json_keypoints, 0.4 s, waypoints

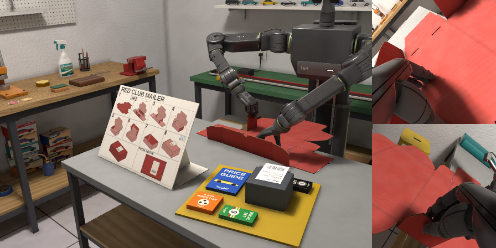R 359 -211 70, -13 6 -99, 21 98 4, 1, tips 12 34 106, 21 47 106, 6 47 106, -8 34 55, -18 33 50. L 538 -55 12, 1 -4 -100, 17 98 -4, 81, tips 12 11 103, 18 -89 104, 3 -91 105, -10 -90 102, -24 -88 86. Base. Camera 1831 447 645, -77 -53 -36, -56 83 -4
{"right": {"points": [374.7, -218.2, 188.8, 357.3, -220.5, 69.6, 361.6, -200.5, 70.4], "thumb": [12.4, 33.6, 105.6], "index": [20.6, 46.6, 106.0], "middle": [5.6, 46.9, 105.7], "ring": [-8.4, 33.7, 55.4], "little": [-17.9, 32.9, 49.7]}, "left": {"points": [537.6, -50.7, 131.9, 546.8, -5.8, 10.2, 529.8, -104.8, 13.9], "thumb": [12.4, 11.2, 103.0], "index": [18.0, -88.9, 104.3], "middle": [3.4, -90.5, 104.8], "ring": [-10.5, -90.2, 102.1], "little": [-23.6, -87.9, 85.7]}, "base": [0.0, 0.0, 0.000]}

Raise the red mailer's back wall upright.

{"right": {"points": [377.4, -217.9, 173.9, 359.9, -219.9, 54.8, 364.1, -200.3, 55.6], "thumb": [18.5, 72.0, 81.1], "index": [15.8, 27.8, 96.2], "middle": [3.6, 29.5, 94.9], "ring": [-8.4, 33.7, 52.4], "little": [-17.9, 32.9, 48.2]}, "left": {"points": [537.4, -53.3, 117.2, 545.0, -8.5, -3.3, 529.5, -100.5, -2.4], "thumb": [13.8, 3.3, 105.8], "middle": [1.4, -84.5, 107.8], "ring": [-10.5, -90.1, 102.1]}}
